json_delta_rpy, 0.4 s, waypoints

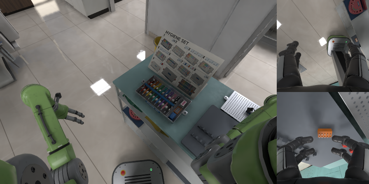R 229 -590 920, -24 4 -97, -15 -99 0, 44, tips 18 -30 130, 18 30 131, -18 30 131, -18 -30 131. L 382 334 987, 0 0 -100, 0 -100 0, 126, tips 18 74 147, 18 -74 147, -18 -74 147, -18 74 147. Base. Head -6 57. Camera 102 -8 1645, 54 -5 -84, -10 -100 0

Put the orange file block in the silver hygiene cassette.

{"right": {"position": {"x": -8.9, "y": -4.6, "z": -24.9}, "rotation": {"roll": 0.1, "pitch": 0.1, "yaw": -1.1}, "thumb": {"thumb_x": 0.0, "thumb_y": -0.3, "thumb_z": 0.9}, "index": {"index_x": 0.0, "index_y": -0.1, "index_z": -0.1}, "middle": {"middle_x": 0.0, "middle_y": 0.1, "middle_z": -0.1}, "ring": {"ring_x": 0.0, "ring_y": -0.1, "ring_z": -0.1}}, "left": {"position": {"x": -0.4, "y": -0.2, "z": 0.3}, "rotation": {"roll": 0.1, "pitch": -0.1, "yaw": 0.0}}, "base": {"forward": 0.1, "left": 0.2, "turn_left": 0.0}}
